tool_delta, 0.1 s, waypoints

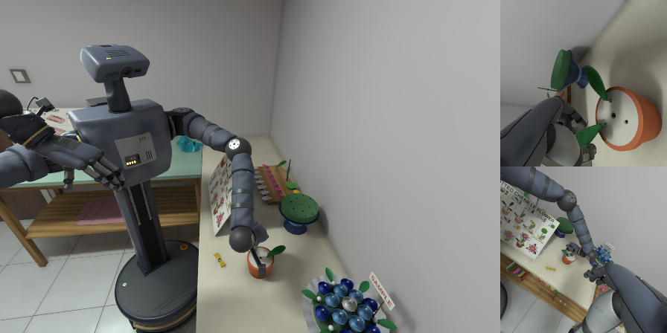R -359 340 433, 0 100 0, 99 0 17, 96, tips 15 -12 123, 21 106 124, 4 106 125, -13 107 122, -28 104 102. L 40 701 562, -26 88 39, -80 3 -61, 17, tips 15 -24 124, 15 -69 125, 7 -43 70, -10 -41 62, -21 -40 57. Base. Camera 802, 2 53 85, 100 -5 0

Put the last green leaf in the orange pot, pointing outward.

R500500500500500501500t500500500 L500500500500500499503t500502500i500498500m500500504r500500503l500500503 B500500500
